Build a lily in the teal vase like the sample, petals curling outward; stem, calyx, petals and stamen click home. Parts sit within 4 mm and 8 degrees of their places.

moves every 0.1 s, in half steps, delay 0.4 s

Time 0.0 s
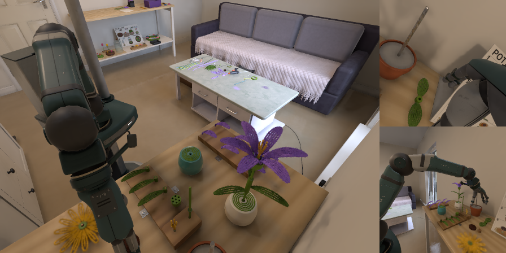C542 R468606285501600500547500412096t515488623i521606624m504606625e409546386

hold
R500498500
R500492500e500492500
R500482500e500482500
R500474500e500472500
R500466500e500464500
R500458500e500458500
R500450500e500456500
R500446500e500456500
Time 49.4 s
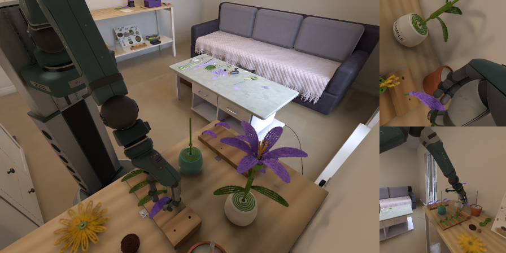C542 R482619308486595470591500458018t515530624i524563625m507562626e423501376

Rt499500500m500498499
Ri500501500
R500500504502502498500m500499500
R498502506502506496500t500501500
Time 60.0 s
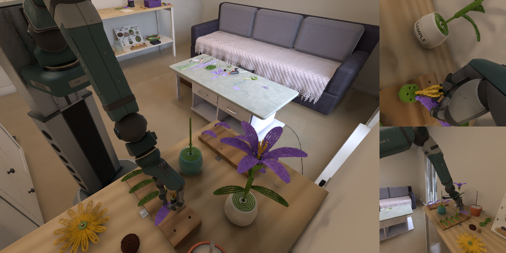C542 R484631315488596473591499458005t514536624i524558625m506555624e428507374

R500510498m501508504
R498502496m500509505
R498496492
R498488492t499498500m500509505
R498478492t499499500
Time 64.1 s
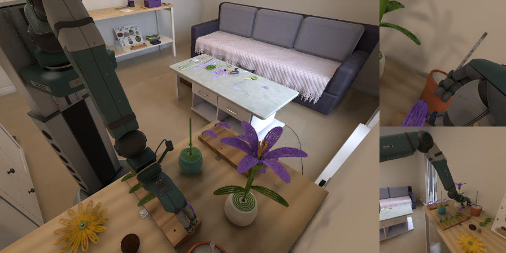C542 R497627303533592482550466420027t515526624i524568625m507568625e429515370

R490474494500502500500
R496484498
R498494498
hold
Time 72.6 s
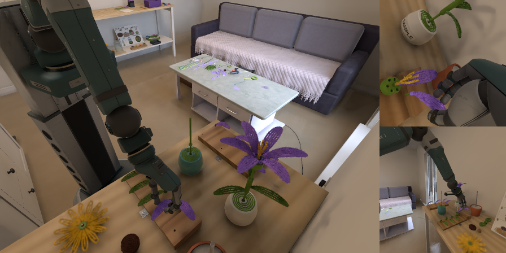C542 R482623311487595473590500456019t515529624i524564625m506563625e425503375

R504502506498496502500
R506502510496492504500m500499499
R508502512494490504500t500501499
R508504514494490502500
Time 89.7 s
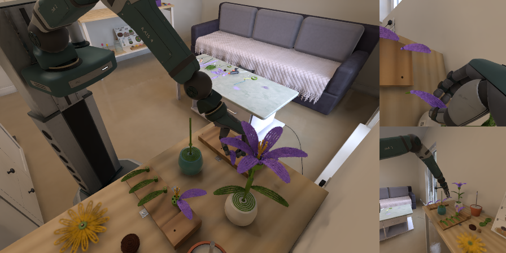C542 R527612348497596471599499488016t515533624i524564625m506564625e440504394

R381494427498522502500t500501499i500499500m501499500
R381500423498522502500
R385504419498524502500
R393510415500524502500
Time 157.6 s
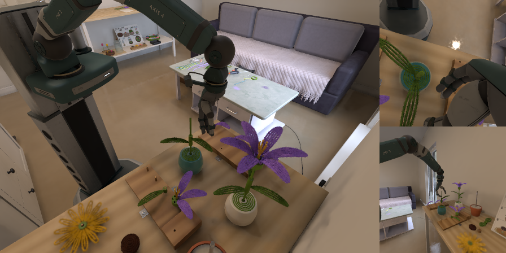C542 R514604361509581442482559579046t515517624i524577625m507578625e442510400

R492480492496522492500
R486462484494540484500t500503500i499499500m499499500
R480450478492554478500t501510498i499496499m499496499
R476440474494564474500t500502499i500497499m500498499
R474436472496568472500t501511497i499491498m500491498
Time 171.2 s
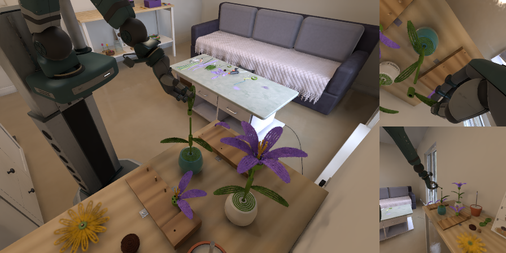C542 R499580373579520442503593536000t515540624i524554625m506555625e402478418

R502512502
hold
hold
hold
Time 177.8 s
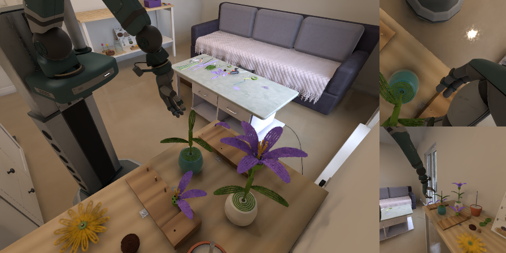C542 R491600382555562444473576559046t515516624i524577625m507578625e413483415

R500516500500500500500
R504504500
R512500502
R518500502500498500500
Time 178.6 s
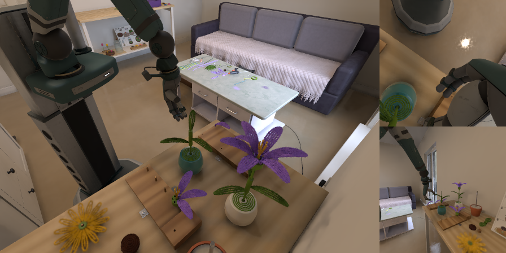C542 R493607383548569445470572563046t515516624i524577625m507578625e421487414

hold
R496494502
R488484504
R484474506
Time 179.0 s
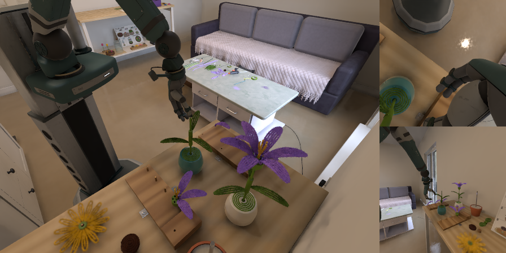C542 R497607383548569445469571563046t515516624i524577625m507578625e423488413

R488466504
R494472502
R498486500
hold
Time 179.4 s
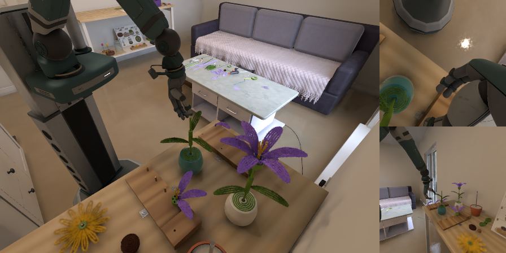C542 R495604384548569446469572563046t515516624i524577625m507578625e420486414

hold
hold
R502504504502508496500
R504510510504520494500
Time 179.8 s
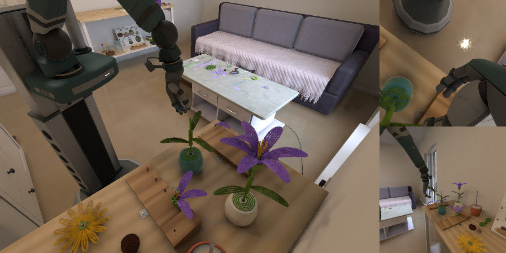C542 R495600384548569446469572563046t515516624i524577625m507578625e418485415

R508520516506536488500
R510526522510548482500
R512530528514558478500
R516532528516560478500
R522534528520562478500
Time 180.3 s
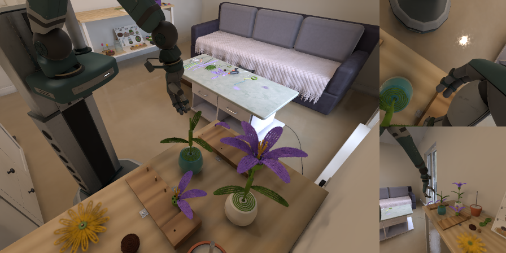C542 R495602385545568442477571566046t515516624i524577625m507578625e419485416

R530532524522562476500
R544530518522560476500
R558528515524556478500
R574526509524554478500
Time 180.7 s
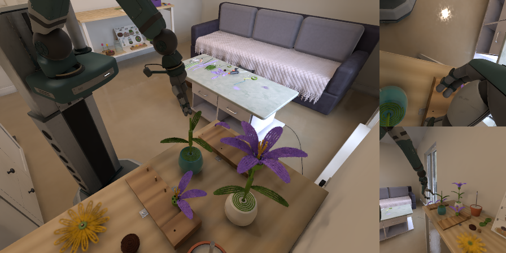C542 R497608390529569434517564575046t515516624i524577625m507578625e423488417

R586526503524552478500
R596524497526550478500
R602524495526548478500
R604524493526546480500
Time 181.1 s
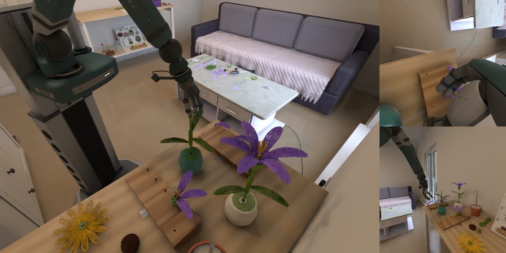C542 R509615393511578438561543566046t515516624i524577625m507578625e431494416

R604524493528546480500
R602524493528544478500
R596522493528542478500
R576516493522532482500
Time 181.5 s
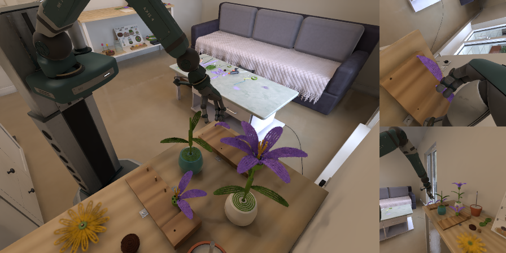C542 R529621392503587451586522546046t515516624i524577625m507578625e442505414

R552510494516522488500
R526504498
R508502500502504496500
R500500500500500498500
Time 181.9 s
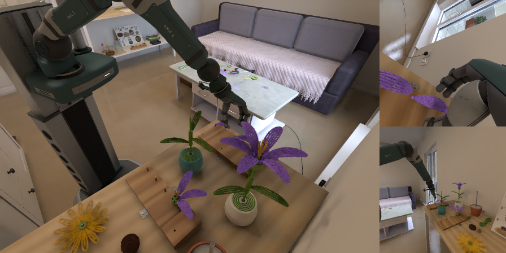C542 R546625391503594467597505523046t515516624i524577625m507578625e451518412

hold
R500502500t500505500i500495500m500496500
R500514500
R500526498500502500500m500496500
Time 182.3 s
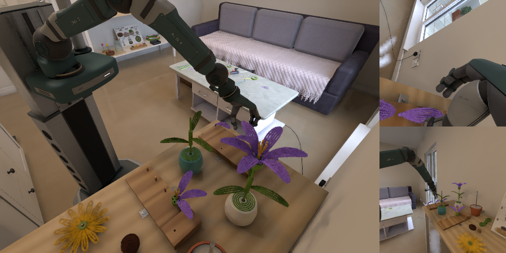C542 R551627391505596472599500516046t515516624i524577625m507578625e453521411

R498538494502502500500t500505500i499498500
R492542488502504500500t500499500m499500500
R484528480500504500500t500507499i499496499m499497499
R478510474500506500500t500499500i500501500m500499500
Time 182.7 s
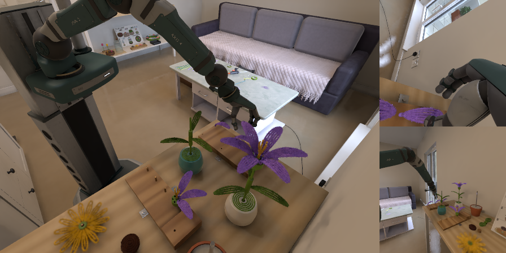C542 R551628391505596471599500517038t515520624i524573625m507574625e453523411

R480500472500506500500
R484500474
R492500484500502500500
hold
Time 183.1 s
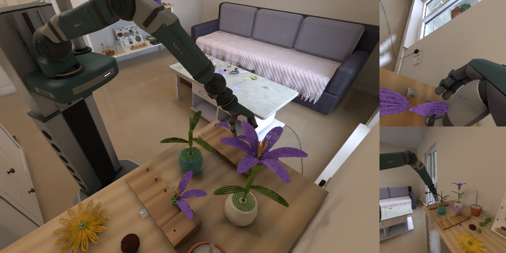C542 R549635388504596472599500514031t515524624i523570625m506572624e454525409

hold
hold
Rt500504500i500495500m500496500
hold
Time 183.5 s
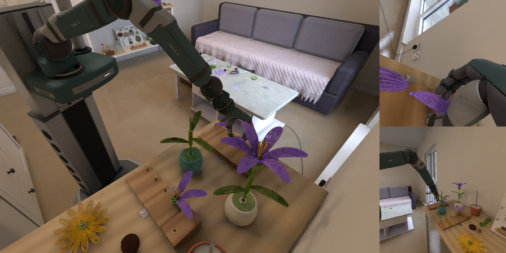C542 R546635384503596472599500511035t515522624i523572625m507572625e453524408

Rt500504500i500495500m500496500
Rt500504500i500496500m500496500
Rm500496500
Rt500501500i500499500m499500500
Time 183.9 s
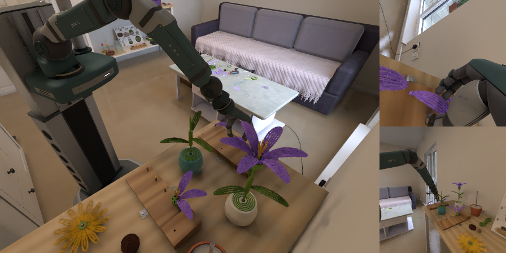C542 R546635384503596472599500511031t515524624i523570625m507570625e453524408

Rt500504499i500498499m500499499
Rt500508498i500496499m500498499
Rt500509498m500497499
Rt501509498i499495499m500496499
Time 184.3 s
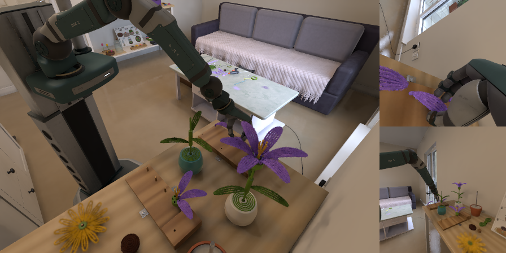C542 R546635384503596472599500511024t516527624i524566626m506566625e453524408

Ri499494499m500495499
hold
hold
Rt501508498
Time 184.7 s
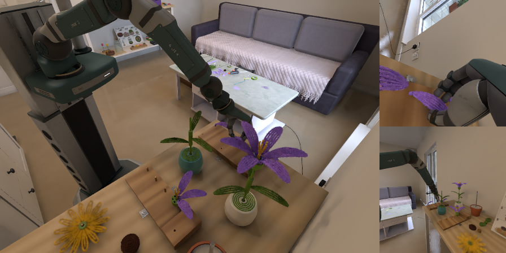C542 R546635384503596472599500511021t515529624i524565625m506566624e453524408

R500494500
R500482500
R494466496
R486450490500502500500t500506499i500496499m500497499
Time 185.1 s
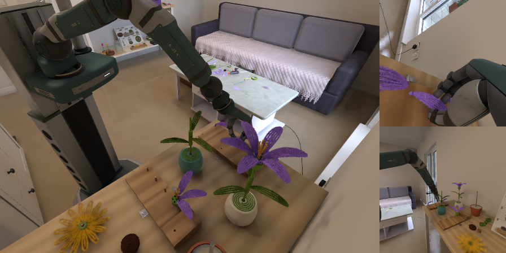C542 R546635384503596472599500511018t516530624i523563625m506563624e453524408

R472428480500504500500t500505499
R454404468500506500500t500504499
R440388459500508500500t500503499i500498499m500499500
R434380457500510500500t500501500i500499500
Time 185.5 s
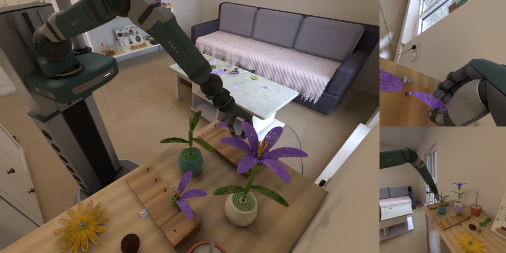C542 R546630383503596472599500511016t516532623i523563625m506563624e451519408

R432384449500512502500m500500501
R427392439500514502500t501500500
R417412423500516502500t501500500i500499500
R409438407498520502500
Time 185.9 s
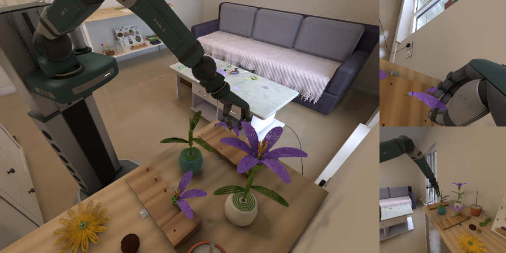C542 R536610377502596471600499506016t515531624i524562625m507563624e438502407

R405462395498522502500m500501500
R405484389498524502500t500500501i499500500
R405496385498526502500
R403500383498526502500t500501500i500499500m500499500
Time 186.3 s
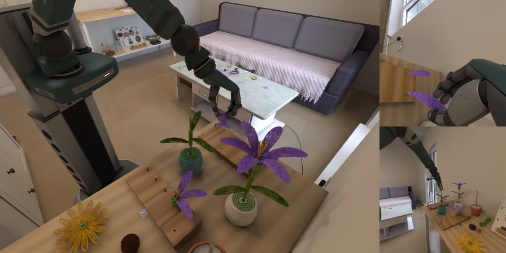C542 R520590364499596471600500495018t516530624i524562625m507563625e422490406

R403502383498526500500t500502500i500498500m500498500
R403502383498528500500
R409518385498526502500t500502499
R421546389498524502500
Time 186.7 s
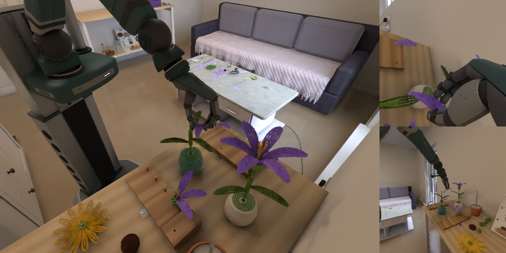C542 R501586342494595471598500478020t516529625i523563626m507564625e414486401

R447582407498518502500
R481614436
R506626464
R518622484498498500500
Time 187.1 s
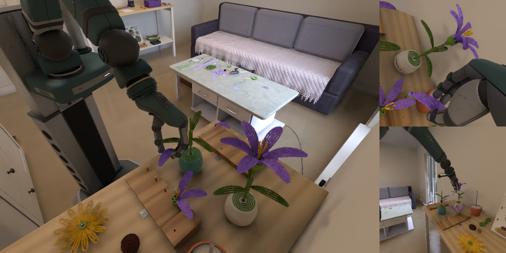C542 R481591317487595472591500459019t516529625i524562626m507563626e410488392

R520598500
R518564514500496500500
R514534518500496500500
hold
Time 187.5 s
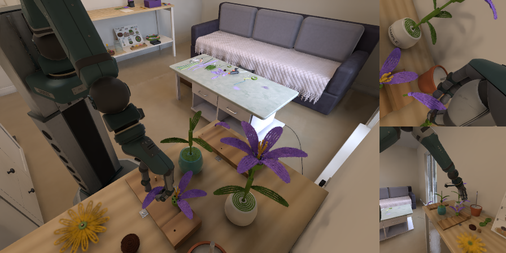C542 R480614308486595472590501456019t516529624i524562626m507563626e419501380

hold
hold
R502502506
R504502512500500498500
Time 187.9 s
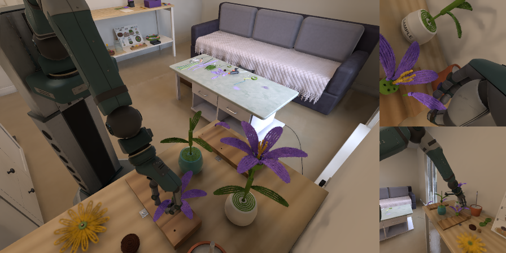C542 R483623310486595472591501458019t516529624i524562626m507563626e423506377

R506504514
R504502512
R502502506
R502500502500500500500
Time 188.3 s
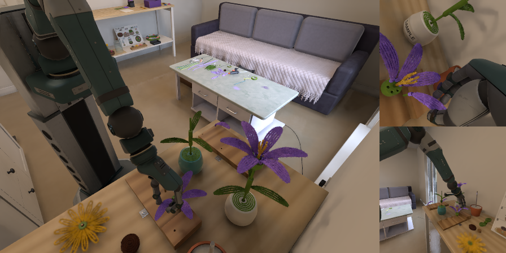C542 R483624312487595472591500458019t516529624i524562626m507563626e423506378

hold
R500500500
hold
R500504498
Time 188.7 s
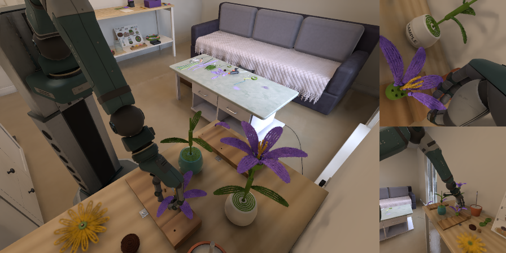C542 R484624313488595472591499458019t516529624i524562626m507563626e423506378

R502508496
R504510494502500500500
R504510496
R502512498
R500512500500500500500
R498512500
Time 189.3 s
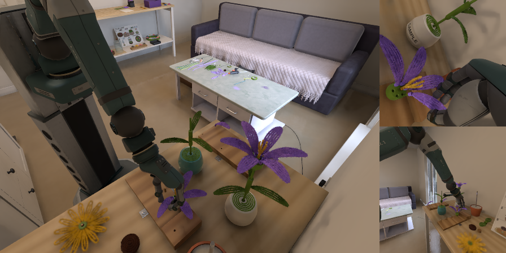C542 R484625313487595472591500458019t516529624i524562626m507563626e424507378

R496512502
R496510502
hold
hold
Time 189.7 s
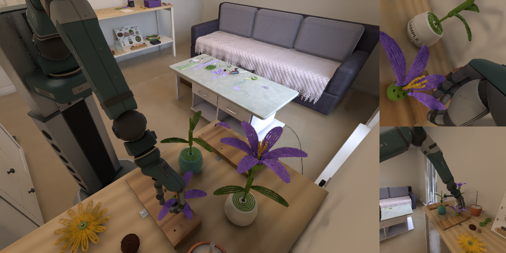C542 R484627312487595473591500458019t516529624i524562626m507563626e425509377

hold
hold
Rt500501500i500499500
Rt499500500i500499500m500499500
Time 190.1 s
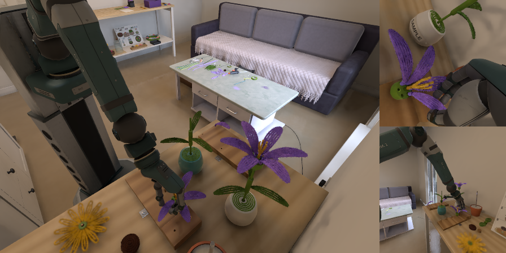C542 R484629312487595472591500458019t516529624i524562626m507563626e425509376

Rt500498500i500502500m500502500
Rt500496500i500505500m500505500
Rt500495500i500506500m500506500
Rt500498500i500506500
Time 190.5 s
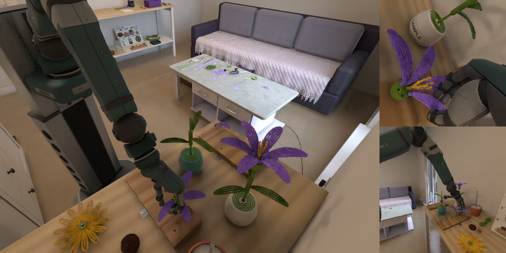C542 R484629312487595473591500458019t515528625i524562626m507563626e425509376

Ri500503500
hold
hold
hold
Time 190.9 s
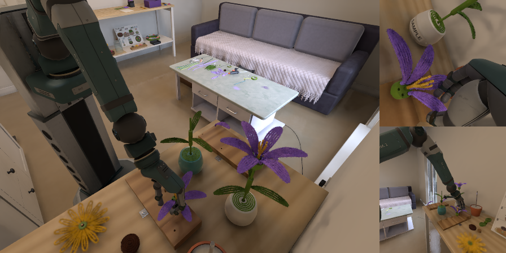C542 R484629312487595473591500458028t515524625i524567626m507568626e425509376

R500496500
R500488500
R500480500i500499500
R500478500
R500482500
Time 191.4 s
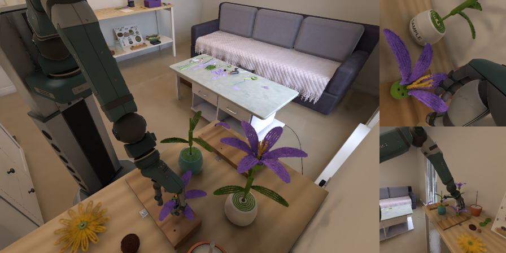C542 R484629312487595473591500458030t515525624i524569626m507569626e425509376

hold
hold
hold
R504500500502502500500t500512500i500493500m500488500
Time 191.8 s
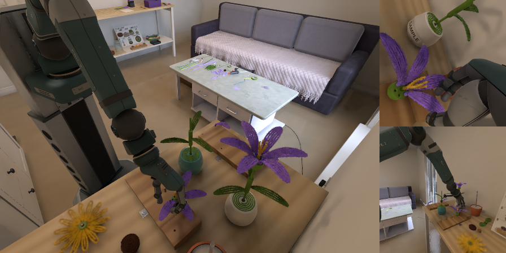C542 R484625312487595472591500458029t515525624i524569626m507569626e424507378

R508500502
R506500502502502500500t500505500i500492499m500493499
Rt500501499i500497499m500498499
Rt500506498i499495499m499496498
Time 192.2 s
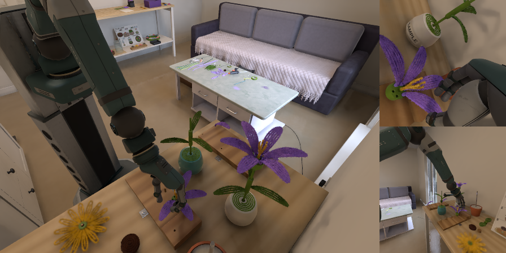C542 R484625312487595473590500457025t515527625i524567626m507567626e424507378

Rt500503500i500497500m500499500
R500508500t501508497i499496498m500496498
R498514500t500499501i500499500m500501501
R496518500t501506498i500497499m500497499
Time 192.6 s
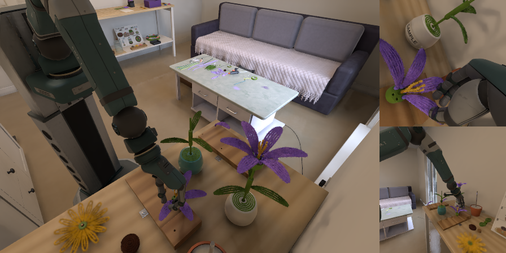C542 R485625313487596474590501457009t515535624i524559625m507558625e424507378

R494516502t501513495i499493498m499493497
R494514502t499497501i501501501m500502501
R496512502m500504502
R498510502
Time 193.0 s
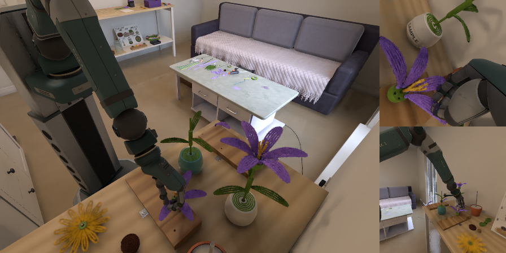C542 R484627313487596474590501457002t516539623i523556625m506556625e425508377

R500510504t500494502
R500512504
R500514506t501495502
R500514506500500500500t501496501m500501500
